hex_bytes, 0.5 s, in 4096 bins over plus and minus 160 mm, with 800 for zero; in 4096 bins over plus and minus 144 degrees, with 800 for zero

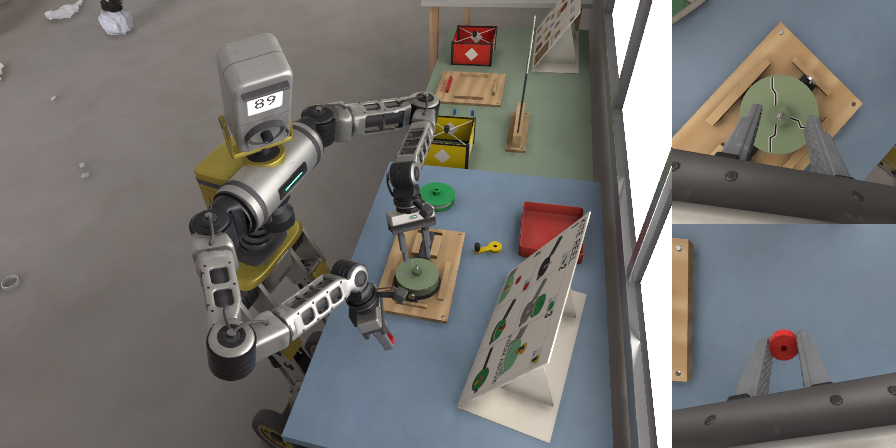R 5 1037 742, 32 94 -10, 0 -11 -99, 26. L 95 1005 967, 9 91 -41, -97 0 -23, 46. Base. Camera 1118, -7 67 74, 99 11 0

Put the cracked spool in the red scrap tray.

800800800800800800FFF7387FF9C17FD7FF807961800800800
